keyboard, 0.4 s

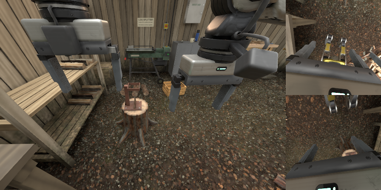R 136 166 186, 0 100 0, -100 0 -6, 110. L -117 112 193, 0 100 0, 100 0 6, 110. Base. Head -4 36. Camera 1225, 0 58 81, 100 0 0

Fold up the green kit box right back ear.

L> a1 B 16 2 11.6
